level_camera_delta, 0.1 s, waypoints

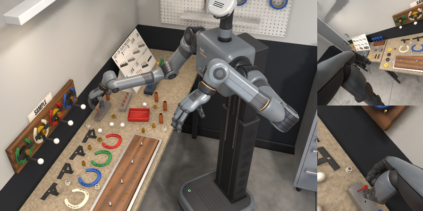R -417 1358 1698, 1 100 1, -100 1 -2, 20, tips 17 28 123, 25 65 125, 6 65 125, -13 40 67. L 84 887 1016, 0 100 0, 89 0 45, 96, tips 17 13 122, 29 -106 123, 6 -107 125, -18 -107 121. Base. Camera 2318, -2 63 78, 100 3 0

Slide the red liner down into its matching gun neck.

R501517500499501500492t500504500i499494500m500495500r500500499 L501500500 B501500500
